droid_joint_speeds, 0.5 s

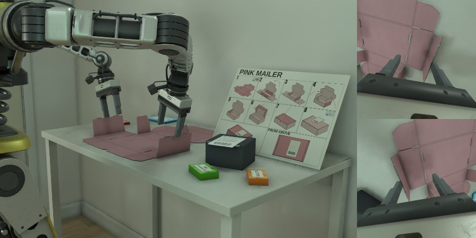R joints 86 43 -106 91 -80 59 -138, 469 -157 889, 0 30 -96, -3 95 30, 80. L joints 93 46 -116 96 -77 54 -135, 456 182 888, 1 -29 -96, -4 96 -29, 80. Torso joints 446. Base. Camera -326 -1181 1172, 62 76 -19, 78 -63 0

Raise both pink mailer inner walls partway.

[-0.03, -0.01, 0.00, 0.04, 0.06, -0.12, -0.01, 0.28, -0.01, -0.01, -0.02, 0.05, 0.06, -0.15, 0.01, 0.28, 0.002, 0.000, 0.000, 0.000]
